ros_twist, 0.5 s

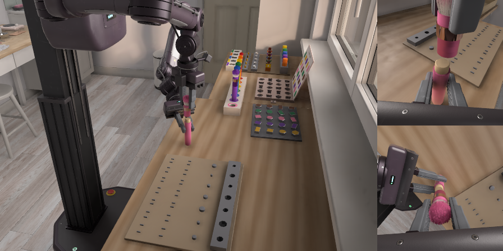R 386 -33 173, -1 -1 -100, 86 -51 -1, 29. L 385 -28 71, 51 -75 -42, -83 -56 0, 22. Base. Camera 626 -1067 692, -19 85 -50, 98 22 0

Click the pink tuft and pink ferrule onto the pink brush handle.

right_twist: {linear: {x: -0.002, y: 0.009, z: -0.010}, angular: {x: 0.00, y: 0.00, z: 0.00}}
right_gripper: {position: 0.000}
left_twist: {linear: {x: 0.000, y: -0.001, z: 0.000}, angular: {x: 0.00, y: 0.00, z: 0.00}}
left_gripper: {position: 0.001}
cmd_vel: {linear: {x: 0.000, y: 0.000}, angular: {z: 0.000}}
